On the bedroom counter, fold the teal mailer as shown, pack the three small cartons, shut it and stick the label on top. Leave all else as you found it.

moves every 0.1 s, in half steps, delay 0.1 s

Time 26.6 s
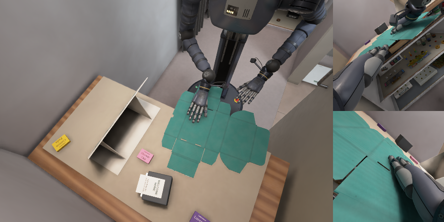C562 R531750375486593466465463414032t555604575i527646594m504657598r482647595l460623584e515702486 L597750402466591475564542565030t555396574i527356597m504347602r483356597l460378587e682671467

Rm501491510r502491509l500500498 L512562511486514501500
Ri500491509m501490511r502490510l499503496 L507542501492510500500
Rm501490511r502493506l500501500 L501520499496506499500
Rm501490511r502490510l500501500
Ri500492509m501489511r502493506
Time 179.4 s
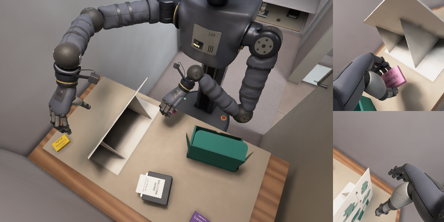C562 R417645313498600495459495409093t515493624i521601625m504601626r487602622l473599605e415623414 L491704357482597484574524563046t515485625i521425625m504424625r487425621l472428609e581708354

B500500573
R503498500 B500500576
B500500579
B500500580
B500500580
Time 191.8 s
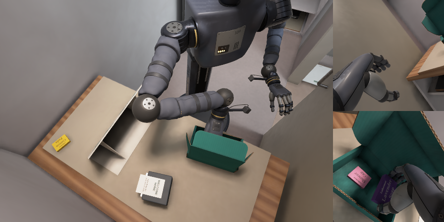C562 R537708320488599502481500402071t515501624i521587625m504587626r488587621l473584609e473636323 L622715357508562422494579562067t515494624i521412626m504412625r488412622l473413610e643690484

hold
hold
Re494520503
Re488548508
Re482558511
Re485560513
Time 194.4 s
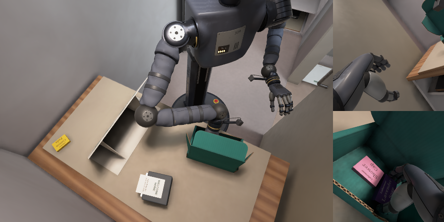C562 R536732318488599502480500402074t515499624i521588625m504588626r488588621l473584609e468666332 L622715357508562422494579562067t515494624i521412626m504412625r488412622l473413610e643690484

Rt500496500i500505500m500505500r500505500l501502500
Rt500495500i500508500m500509500r500509500l500509498
Rt500499500r500507500l500510497
Ri500504500
Rl500504498
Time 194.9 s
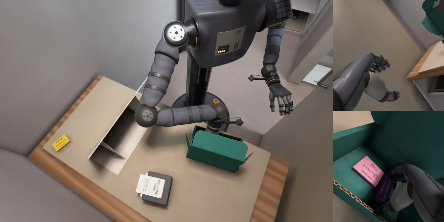C562 R536732318488599502480500402088t515495624i521597625m504598626r487598622l473595607e468666332 L622715357508562422494579562067t515494624i521412626m504412625r488412622l473413610e643690484

hold
hold
R499492501
R499480501
R501458501l499503499
R503438503
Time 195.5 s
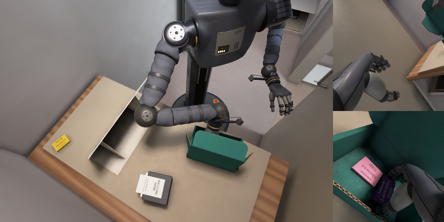C562 R535729318488599502480500402087t515496624i521598625m504598626r487598622l473596607e467664331 L622715357508562422494579562067t515494624i521412626m504412625r488412622l473413610e643690484

R507422507501500499500e501468487
R515416516503502494500e508468486
R535424530505508486500e521470481
R551436542506512476500e539458476
R555434540505514472500e541438473
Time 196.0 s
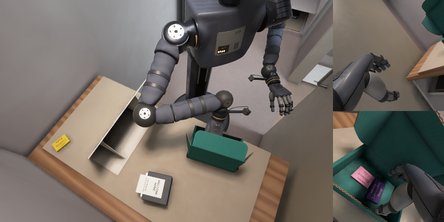C562 R541708323497600505476504403087t515496624i521598625m504598626r487598622l472599605e472655326 L622715357508562422494579562067t515494624i521412626m504412625r488412622l473413610e643690484

R549426532500516473500e536424473
R538414521495516473500e529412481
R530404512491516475500e524400486
R524400506491516478500e521386498
R520400502491514481500e509392505
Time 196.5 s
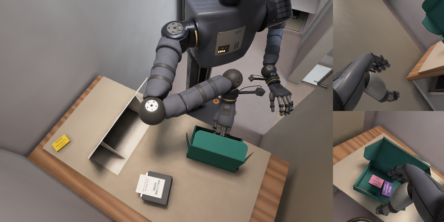C562 R554685329523597499464507407087t515496624i521598625m504598626r487598622l472599605e479629322 L622714357508562422494579562067t515494624i521412626m504412625r488412622l473413610e643690484

R503402494498508487500e481404520
R487404485505500494500e454426529
R480418481508494500500e449456526
R478436482507492501500
R488464489504496501500
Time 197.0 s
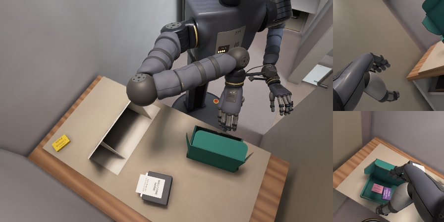C562 R553660327530595500462511408087t515496624i521598625m504598626r487598622l472599605e470612328 L622715357508562422494579562067t515494624i521412626m504412625r488412622l473413610e643690485

hold
hold
hold
hold
hold
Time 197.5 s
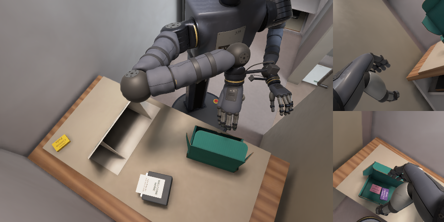C562 R552657326529596501463512408087t515496624i521598625m504598626r487598622l472599605e470612328 L622715357508562422494579562067t515494624i521412626m504412625r488412622l473413610e643690485

R499500499
R499502499
hold
hold
hold
B500500496
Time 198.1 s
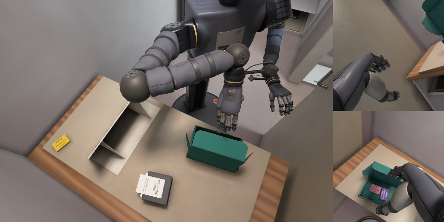C562 R551657326529596501463512408087t515496624i521598625m504598626r487598622l472599605e469612328 L622715357508562422494579562067t515494624i521412626m504412625r488412622l473413610e643690485

B500500484
B500500466
R497500500 B500500450
L496498499 B500500440
B500500436
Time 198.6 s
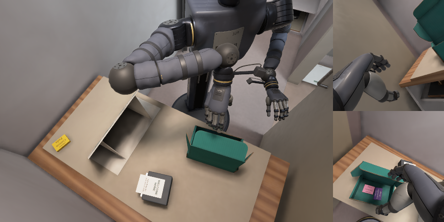C562 R536657326529596497450512414087t515496624i521598625m504598626r487598622l472599605e455612340 L610715347497562422503579562067t515494624i521412626m504412625r488412622l473413610e649691471

L499500499 B500500438
B500500445
B500500456
L501500501 B500500471
B500500488
